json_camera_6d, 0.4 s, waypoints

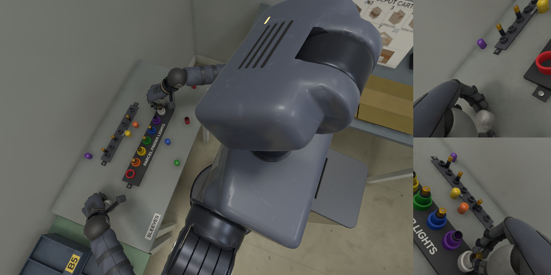R -215 -144 952, -1 34 94, -100 -2 0, 4, tips 16 37 124, 25 55 125, 6 56 125, -10 42 56, -22 41 51. L -407 271 852, 0 34 94, 76 62 -22, 36, tips 15 -21 125, 24 -72 126, 6 -73 126, -10 -40 66, -21 -39 60. Base. Camera 1777, 0 -34 -94
{"right": {"position": [-0.215, -0.144, 0.952], "rotation": [-0.014, 0.941, -0.339, -1.000, -0.016, -0.004], "gripper": 0.004, "thumb": [0.016, 0.037, 0.124], "index": [0.025, 0.055, 0.125], "middle": [0.006, 0.056, 0.125], "ring": [-0.010, 0.042, 0.056], "little": [-0.022, 0.041, 0.051]}, "left": {"position": [-0.407, 0.271, 0.852], "rotation": [0.655, -0.710, 0.258, 0.755, 0.618, -0.219], "gripper": 0.036, "thumb": [0.015, -0.021, 0.125], "index": [0.024, -0.072, 0.126], "middle": [0.006, -0.073, 0.126], "ring": [-0.010, -0.040, 0.066], "little": [-0.021, -0.039, 0.060]}, "base": [0.000, 0.000, 0.000]}

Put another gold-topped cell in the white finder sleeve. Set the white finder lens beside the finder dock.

{"right": {"position": [-0.215, -0.143, 0.953], "rotation": [-0.014, 0.941, -0.339, -1.000, -0.016, -0.004], "gripper": 0.005, "thumb": [0.015, 0.036, 0.124], "index": [0.025, 0.056, 0.126], "middle": [0.006, 0.058, 0.125], "ring": [-0.010, 0.042, 0.057], "little": [-0.021, 0.041, 0.052]}, "left": {"position": [-0.407, 0.270, 0.854], "rotation": [0.657, -0.709, 0.257, 0.754, 0.619, -0.220], "gripper": 0.005, "thumb": [0.015, -0.030, 0.125], "index": [0.024, -0.064, 0.126], "middle": [0.006, -0.064, 0.126], "ring": [-0.010, -0.040, 0.066], "little": [-0.021, -0.039, 0.060]}, "base": [0.000, 0.000, 0.000]}
